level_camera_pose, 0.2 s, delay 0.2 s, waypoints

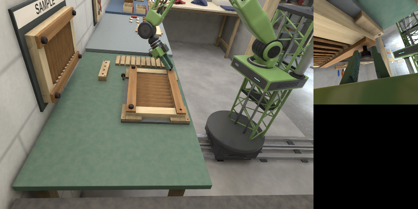R 135 501 1016, 62 72 -31, 45 0 89, 31. Base. Camera 564, 6 60 80, 99 -11 0
R534625504562572469545500589031 B500500500

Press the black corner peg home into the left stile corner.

R532619505551583477538502592000
